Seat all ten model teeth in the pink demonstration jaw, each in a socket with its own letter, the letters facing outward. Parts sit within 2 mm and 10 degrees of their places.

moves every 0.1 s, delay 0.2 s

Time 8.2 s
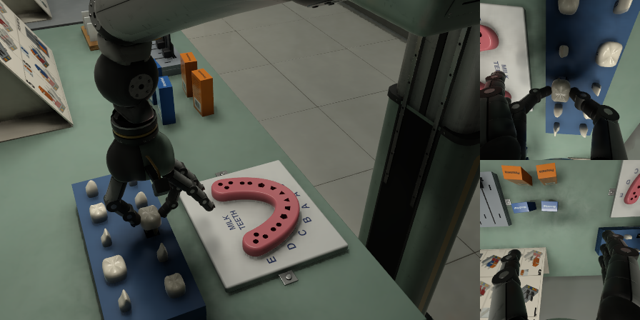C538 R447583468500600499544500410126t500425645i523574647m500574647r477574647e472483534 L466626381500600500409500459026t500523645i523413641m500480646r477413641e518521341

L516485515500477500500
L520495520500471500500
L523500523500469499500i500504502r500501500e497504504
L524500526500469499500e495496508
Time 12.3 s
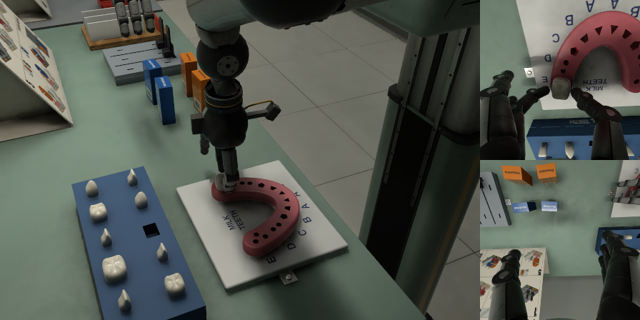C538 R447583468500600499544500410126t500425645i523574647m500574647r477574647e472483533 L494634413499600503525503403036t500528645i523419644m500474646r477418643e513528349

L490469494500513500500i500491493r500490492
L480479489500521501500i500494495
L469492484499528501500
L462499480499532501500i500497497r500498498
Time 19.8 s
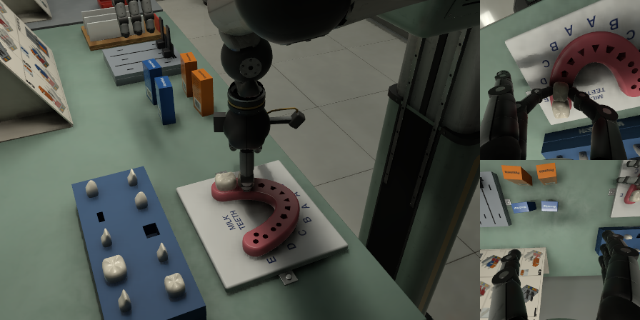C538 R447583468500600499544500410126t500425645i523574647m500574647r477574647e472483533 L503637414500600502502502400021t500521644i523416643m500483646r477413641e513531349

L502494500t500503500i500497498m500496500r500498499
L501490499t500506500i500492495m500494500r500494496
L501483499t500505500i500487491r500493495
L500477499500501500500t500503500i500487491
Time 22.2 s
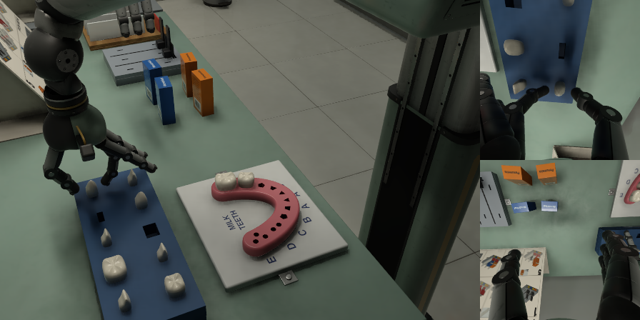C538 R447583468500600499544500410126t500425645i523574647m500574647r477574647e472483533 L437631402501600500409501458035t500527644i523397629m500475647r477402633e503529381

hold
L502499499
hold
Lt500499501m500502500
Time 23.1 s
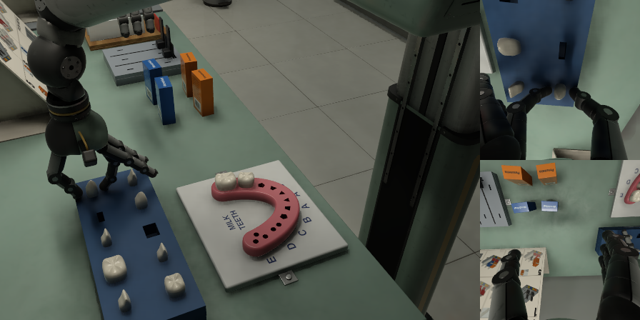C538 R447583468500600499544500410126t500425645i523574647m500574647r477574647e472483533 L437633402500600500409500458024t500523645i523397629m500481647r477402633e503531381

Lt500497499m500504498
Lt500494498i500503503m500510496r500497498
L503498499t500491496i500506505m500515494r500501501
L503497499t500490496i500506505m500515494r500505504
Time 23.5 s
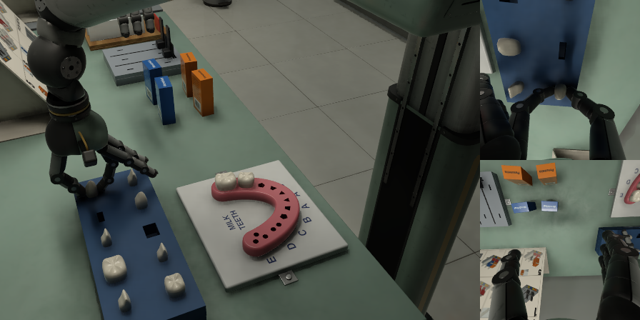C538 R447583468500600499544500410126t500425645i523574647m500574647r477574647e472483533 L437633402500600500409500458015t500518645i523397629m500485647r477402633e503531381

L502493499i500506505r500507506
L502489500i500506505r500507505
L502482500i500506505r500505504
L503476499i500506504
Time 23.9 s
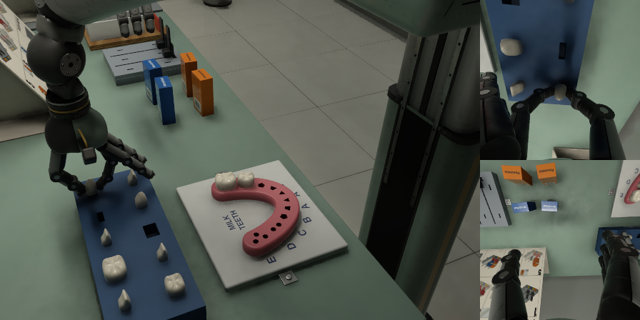C538 R447583468500600499544500410126t500425645i523574647m500574647r477574647e472483533 L437631402500600500409500458013t500517645i523404635m500486646r477407637e503530381

L508472500500497500500
L515473501500493500500i500503502r500501500
L528483503500488500500i500505503
L541493504500484500500r500502501
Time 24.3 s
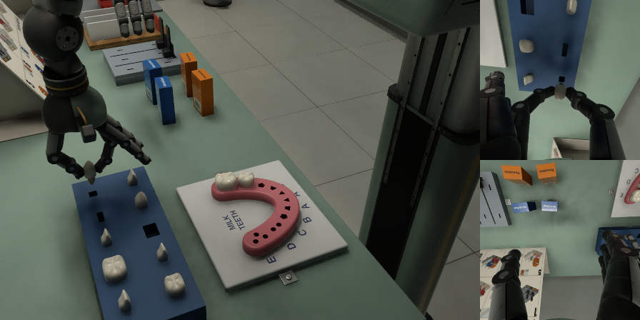C538 R447583468500600499544500410126t500425645i523574647m500574647r477574647e472483533 L439621403500600500410500455013t500517645i523411640m500486646r477411640e504524377

L549498505500483500500i500503502r500505503e510497465
L554499507500482500500i500502501r500506503e511491469
L557500508500482499500e510494475
L558500508500482499500
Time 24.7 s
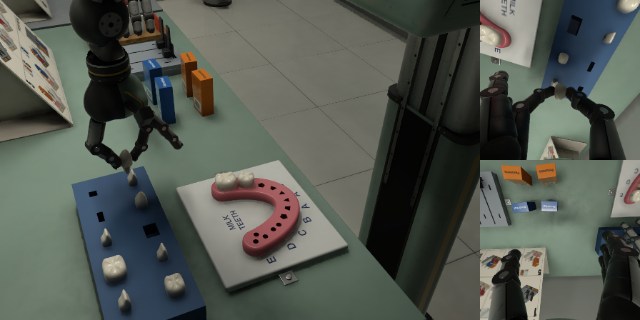C538 R447583468500600499544500410126t500425645i523574647m500574647r477574647e472483533 L456618405499600499423499436013t500517645i523415642m500486646r477414642e508519362

L557500508501482499500i500501500r500503501e509498481
L557501507501482499500i500502501r500504502e508494485
L558501506500483499500e506499489
L557500507500483499500i500503501e504505492
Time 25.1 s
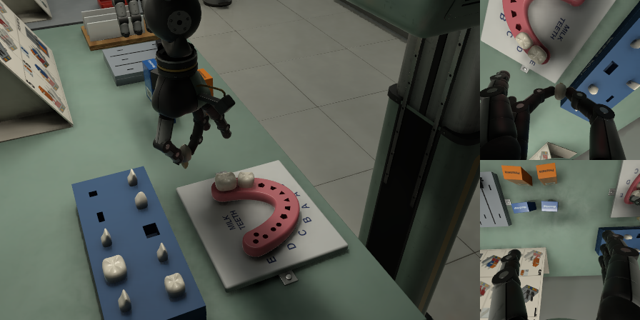C538 R447583468500600499544500410126t500425645i523574647m500574647r477574647e472483534 L480619409499600500443499418013t500517645i523417643m500486646r477420644e513517351

L551500507500482499500
L545501506500483499500e500501501
L532508504500487499500i500503501e498497505
L520515502500492500500e497503505
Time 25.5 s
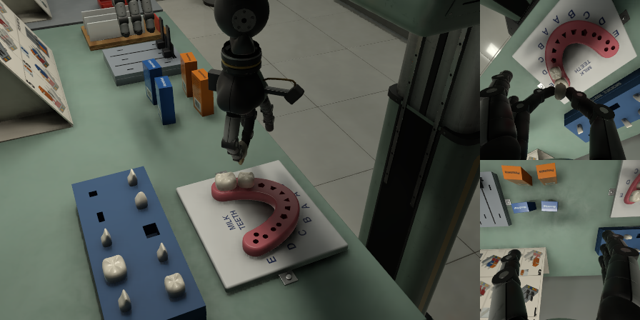C538 R447583468500600499544500410126t500425645i523574647m500574647r477574647e472483533 L503619412499600500466500406013t500517645i523420644m500486646r477422645e515518347

L509520501e497513502
L504520500e498516501
L502515499500500499500e499512500
L501508499e499504501
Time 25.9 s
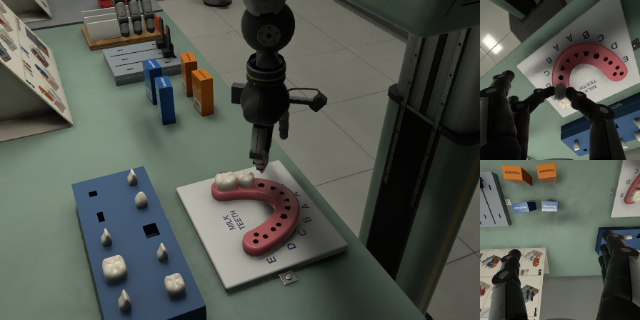C538 R447583469500600499544500410126t500425645i523574647m500574647r477574647e472483533 L510626414499600500476500403013t500517645i523422645m500486646r477422645e513520349

Le500502499
hold
hold
L501499500
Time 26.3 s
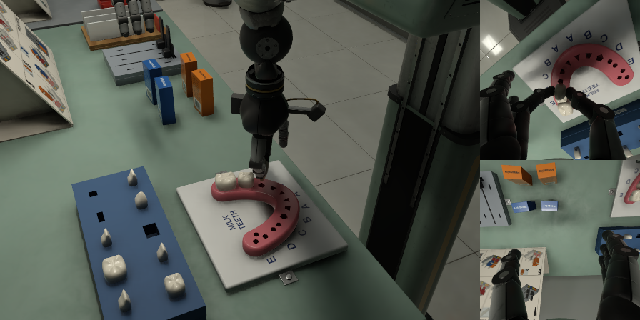C538 R447583468500600499544500410126t500425645i523574647m500574647r477574647e472483533 L510630413500600500476500403013t500517645i523422645m500486646r477422645e513523350

hold
L501501499501500500500
L501504499503500500500
L501506499
L501508499
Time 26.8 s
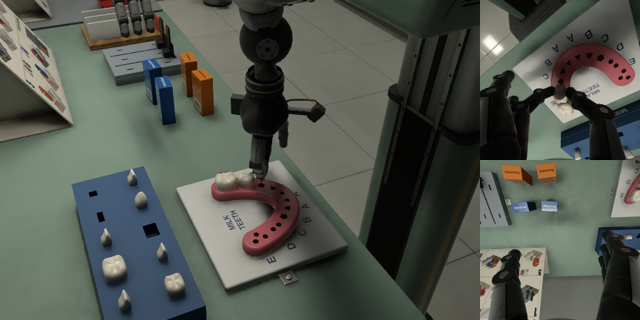C538 R447583468500600499544500410126t500425645i523574647m500574647r477574647e472484533 L510630413500600501476501403013t500517645i523422645m500486646r477422645e513523349

L501510500
L501510500
L502509500
L502508500
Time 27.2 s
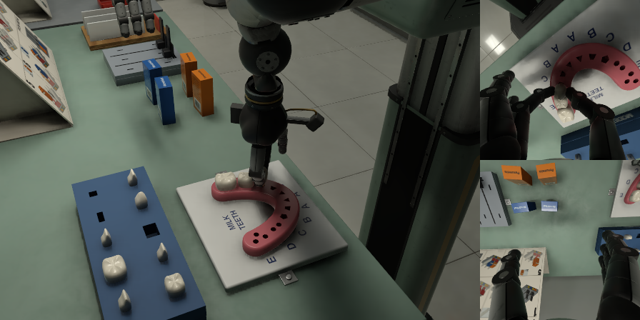C538 R447583468500600499544500410126t500425645i523574647m500574647r477574647e472484533 L510634413500600502476502403013t500517645i523422645m500486646r477422645e514527348

L501504499
hold
hold
hold
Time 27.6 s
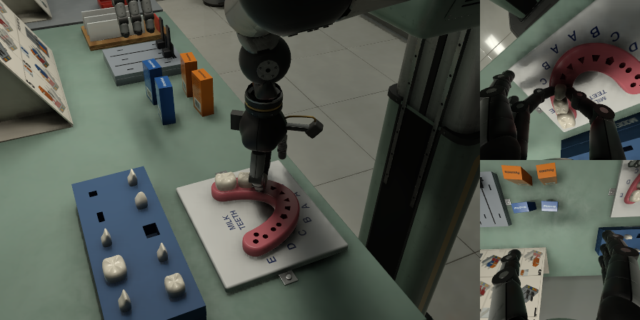C538 R447583468500600499544500410126t500425645i523574647m500574647r477574647e472484533 L510637413500600502476502403013t500517645i523422645m500486646r477422645e514529348

Lt500495498m500507497
L501498500t500499500m500501500
Lt500501500m500499500
Lt500501500
Lt500501500m500500499
L502498499t500502500m500499500
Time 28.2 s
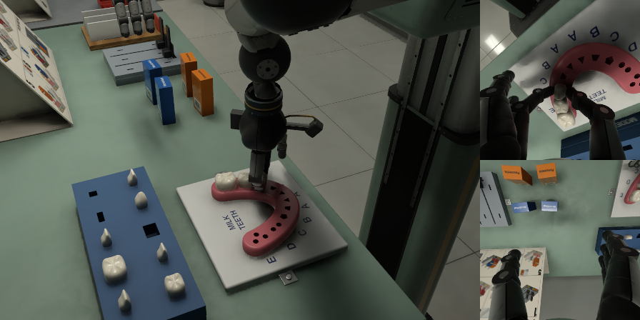C538 R447583468500600499544500410126t500425645i523574647m500574647r477574647e472484533 L510637413500600502476502403016t500518645i523422645m500484647r477422645e514529348

L502495499t500505500i500498499m500495500r500498499
L501490500t500507500i500488494m500493500r500487493
L501483500t500504500i500483491m500495500r500486492
L501477499i500484490r500486492e501480500
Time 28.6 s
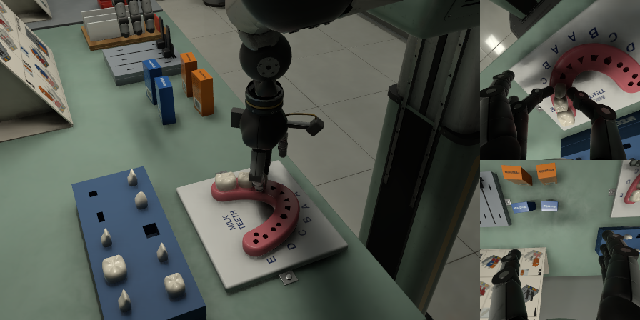C538 R447583468500600499544500410126t500425645i523574647m500574647r477574647e472484533 L510635413500600502476502403022t500521645i523422645m500482647r477421645e514528348

L496470499500504500500i500487491r500487491e502473500
L488468499500509500500i500491493r500490492e503474500
L477479499500514500500i500494495
L465492498500518501500i500497497r500496496
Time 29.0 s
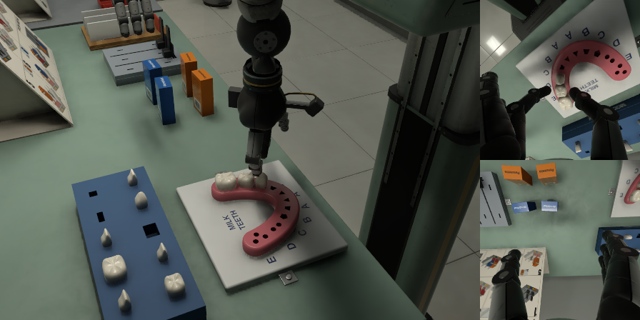C538 R447583468500600499544500410126t500425645i523574647m500574647r477574647e472483533 L508625413500600502472502404028t500524645i523402633m500478647r477403634e514520347

L457499497500520501500r500497498
L451500497499521501500i500497497
L450500497499521501500i500497498r500496496
L451500498500520501500e492493520
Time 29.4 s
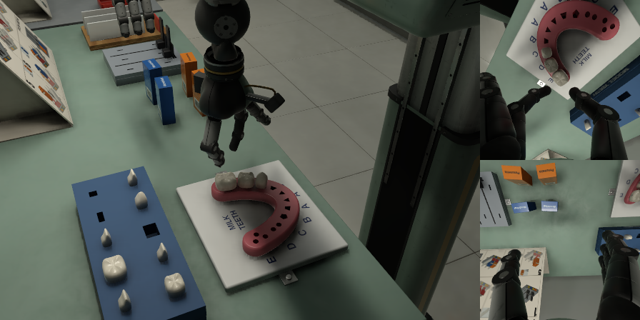C538 R447583468500600499544500410126t500425645i523574647m500574647r477574647e472483533 L492621412500600502447502415028t500524645i523401632m500478647r477401632e514515349

L451499497500520501500
L452499497500521501500
L455499497500521501500i500499499
L461500497499520501500
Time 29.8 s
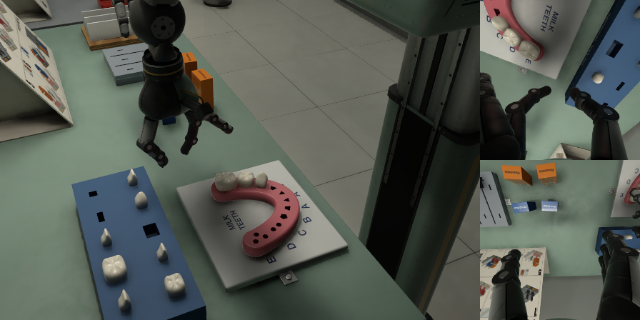C538 R447583468500600499544500410126t500425645i523574647m500574647r477574647e472483533 L470621411501600501424501435028t500524645i523398630m500478647r477398629e510513358

L472505498499515501500
L484512499500508501500
L494519499500504501500
L500522499500501501500
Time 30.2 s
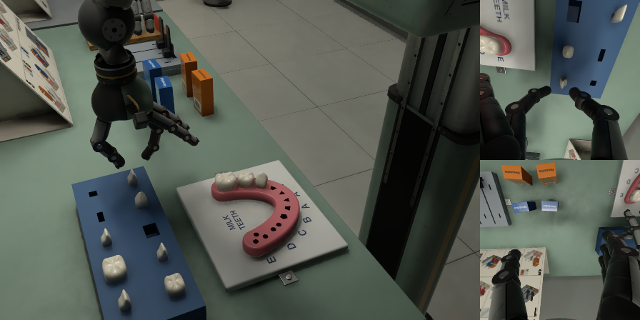C538 R446583469500600499544500410126t500425645i523574647m500574647r477574647e472483533 L454623410501600500410501457028t500524645i523398629m500478647r477398629e506513369

L502519500
L502513500
hold
L501501499
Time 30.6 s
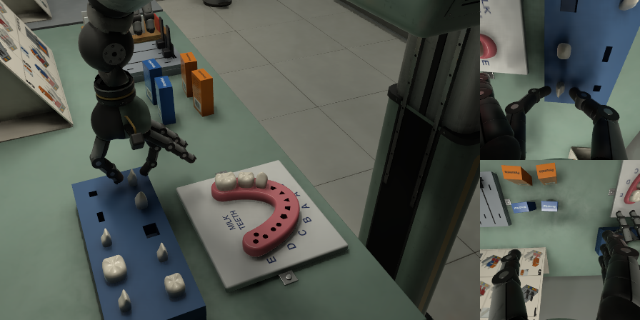C538 R447583468500600499544500410126t500425645i523574647m500574647r477574647e472483533 L453631410500600500409500459028t500524645i523397629m500478647r477398629e505520371

hold
L502499499
Lt500498500m500502500
L502500499t500495500m500505500
L502501499t500495500
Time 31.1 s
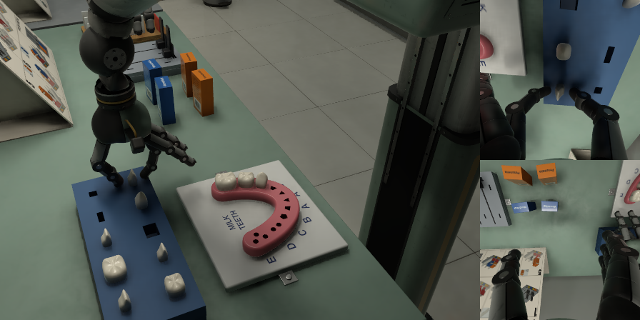C538 R447583468500600499544500410126t500425645i523574647m500574647r477574647e472483533 L453632410500600500409500458028t500524645i523397629m500478647r477398629e505521372

Lt500495500m500505500
Lt500495500m500505500
Lt500495500m500505500
Lt500495500m500505500
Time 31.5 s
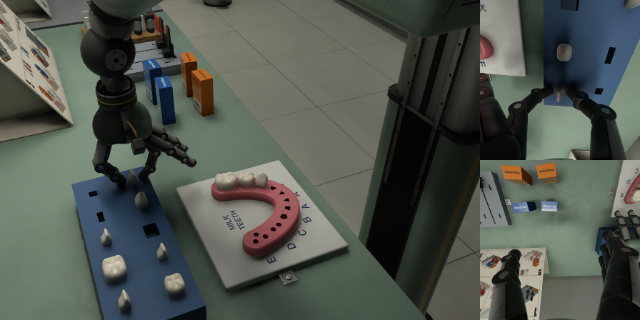C538 R447583468500600499544500410126t500425645i523574647m500574647r477574647e472483533 L453633409500600500409500458019t500520645i523397629m500483647r477398629e505521371

Lt500497500m500502500
Lt500496498i500501501m500506497r500501501
Lt500493497i500506505m500512495r500504504
L502498500t500491496m500515493r500506505
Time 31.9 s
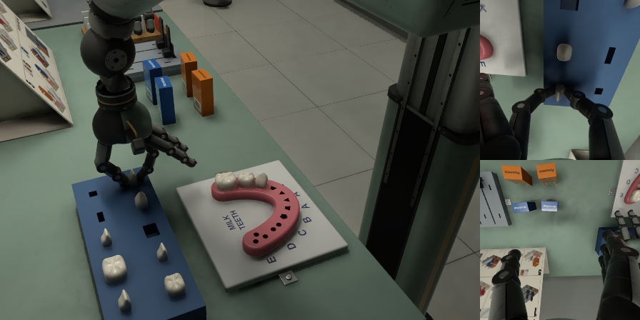C538 R447583468500600499544500410126t500425645i523574647m500574647r477574647e472483533 L453633409500600500409500458012t500516645i523397629m500486647r477398629e505521371

L502494500i500506505m500514494r500506505
L501488499t500491496i500506505m500514494r500506505
L501482499i500506505r500506505
L503477500500499500500i500507505r500507505
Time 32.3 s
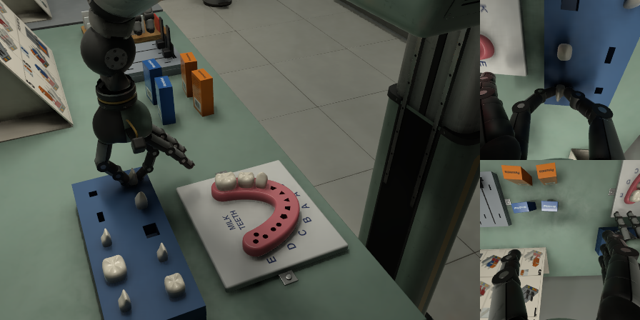C538 R447583468500600499544500410126t500425645i523574647m500574647r477574647e472483533 L453632410500600500409500458009t500515645i523403634m500488646r477403634e505521371

L507472500500497500500
L515473500500495500500
L528483500500491500500i500504502r500505503
L541494499500488500500
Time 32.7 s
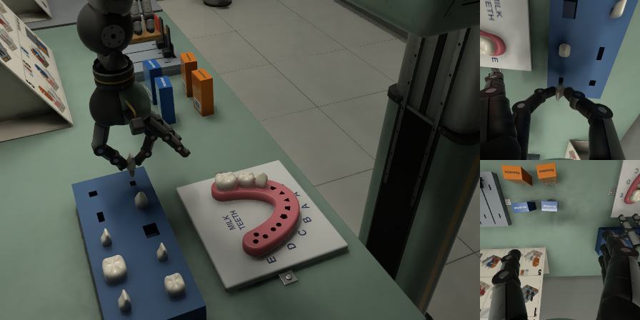C538 R447583468500600499544500410126t500425645i523574647m500574647r477574647e472483533 L454623409500600500410500457009t500514644i523410640m500488646r477410639e506514369

L550499500500486500500i500504502r500505503
L555500500500486500500i500505503
L557500501500487499500
L558500501500487499500
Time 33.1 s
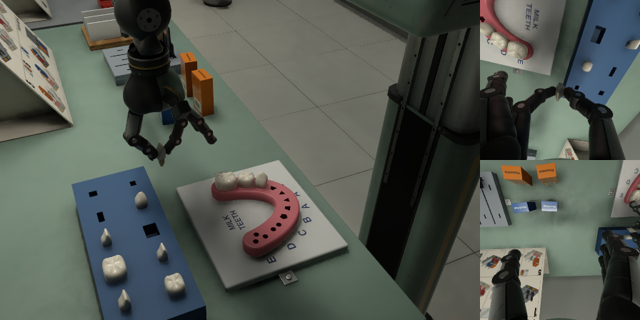C538 R447583468500600499544500410126t500425645i523574647m500574647r477574647e472483533 L470618410499600500419499442009t500514644i523415642m500488646r477415642e510511358

L557501501500486499500e507503484
L556501500500486499500e506503487
L552501500500486499500e504504491
L546502500500487500500
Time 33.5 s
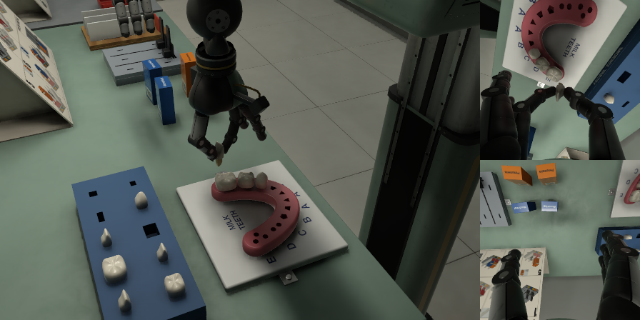C538 R447583468500600499544500410126t500425645i523574647m500574647r477574647e472483533 L495619411499600500432499427009t500514644i523419644m500488646r477416643e514513349

L532507500500491500500
L520514500500494499500
L509519500
L504520500
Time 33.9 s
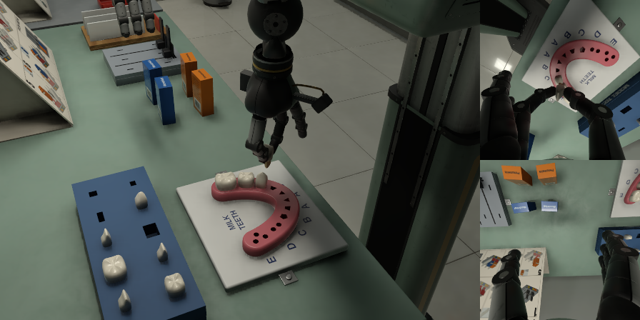C538 R447583468500600499544500410126t500425645i523574647m500574647r477574647e472483533 L513621411499600500446499416009t500514644i523419644m500488646r477416643e515516346

L502514500
L501508499
hold
hold
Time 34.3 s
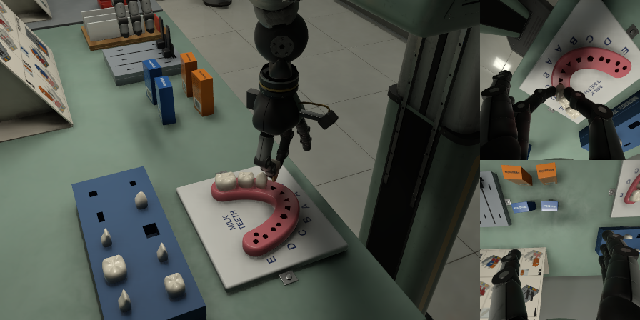C538 R446583468500600499544500410126t500425645i523574647m500574647r477574647e472483533 L515629411500600500449500414009t500514644i523419644m500488646r477416643e514522347

hold
L501502499503499499500
L500504499505498498500
L501507498
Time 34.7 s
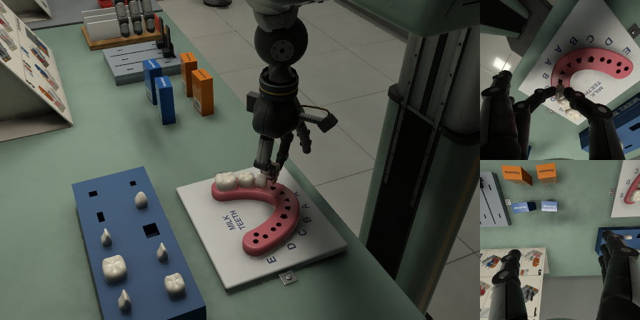C538 R447583468500600499544500410126t500425645i523574647m500574647r477574647e472483533 L515629411500600500448500414009t500514644i523419644m500488646r477416643e514523347

L502508499
L501510500
L501510500
L501510500
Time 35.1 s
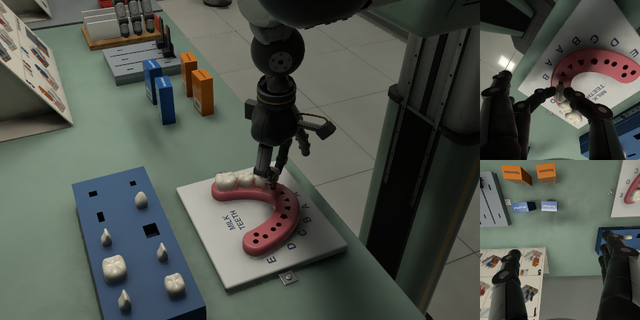C538 R447583468500600499544500410126t500425645i523574647m500574647r477574647e472483533 L515632411502600504450505414009t500514644i523419644m500488646r477416643e516526344

L501508500
hold
hold
hold
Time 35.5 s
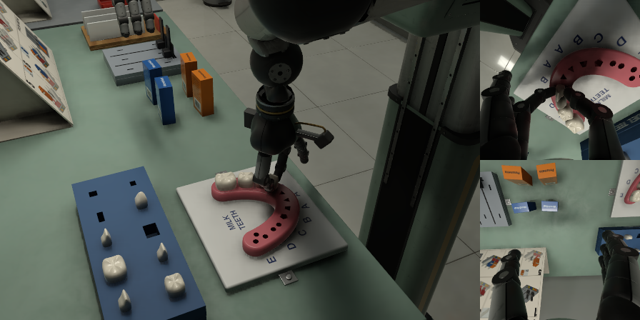C538 R447583469500600499544500410126t500425645i523574647m500574647r477574647e472483533 L515637411502600504450505414009t500514644i523419644m500488646r477416643e516529344

hold
Lt500496498m500507497
Lt500501500m500501500
Lm500499500
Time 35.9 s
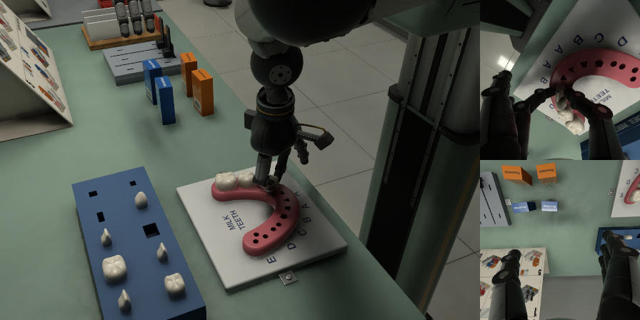C538 R447583468500600499544500410126t500425645i523574647m500574647r477574647e472483533 L515637411502600504450505414009t500514644i523419644m500488646r477416643e516530344

hold
L501498499t500501500m500499500
hold
L502495500t500505500i500499499m500495500r500499499
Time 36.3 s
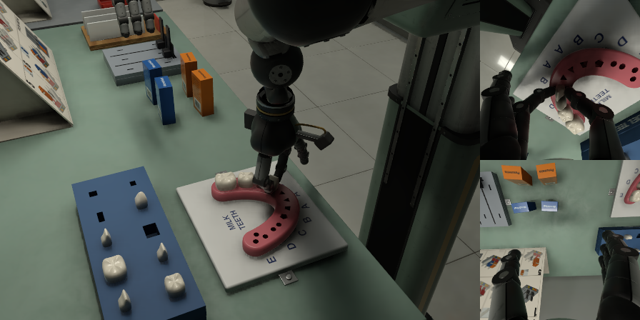C538 R447583468500600499544500410126t500425645i523574647m500574647r477574647e472483533 L515637411502600504450505414012t500516645i523419644m500486647r477416643e516530344

L502490500t500506500i500489493m500494500r500490494
L501483499i500487492r500488492e501485499
L500477499i500487491r500486490e501479499
L496471497500502500500i500488491r500491493
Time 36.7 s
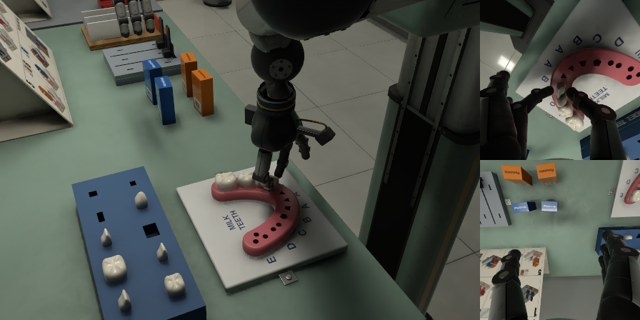C538 R447583468500600499544500410126t500425645i523574647m500574647r477574647e472483533 L515634411502600504450505414021t500520645i523414641m500481647r477411640e516528344

L490468493500505500500i500491493m500499500r500492493
L479480487500509500500r500496496
L467492481499511501500i500497497r500497497
L458500476499512501500i500499499
